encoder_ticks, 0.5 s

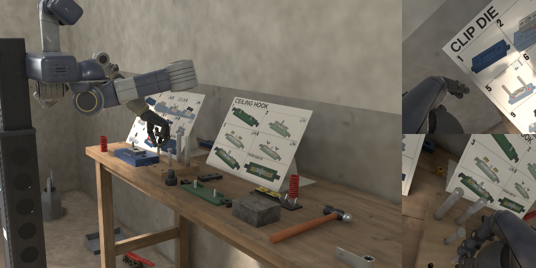R joints 35 104 -95 134 66 -97 123, 361 -140 119, 0 0 -100, 91 -41 0, 0, tips 16 38 125, 24 50 126, 7 55 126, -10 41 59, -22 40 53. L joints 74 77 -57 92 70 -86 8, 501 420 201, 0 0 -100, -100 0 0, 96, tips 15 12 123, 23 -106 124, 6 -106 125, -10 -40 66, -22 -39 60. Torso joints 521. Base. Camera -437 -1570 526, 56 80 -22, 82 -57 0
2451,3231,972,3571,2796,942,3444,0,16,38,125,24,50,126,7,55,126,-10,41,59,-22,40,53,2893,2924,1401,3091,2844,1070,2138,96,15,12,123,23,-106,124,6,-106,125,-10,-40,66,-22,-39,60,521,0,0,2048

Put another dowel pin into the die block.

2198,3212,954,3430,2781,959,3387,0,16,46,122,24,49,124,6,49,123,-10,42,57,-21,41,52,2893,2924,1401,3091,2844,1069,2138,96,15,12,123,23,-106,124,6,-106,125,-10,-40,67,-21,-39,60,521,0,0,2048
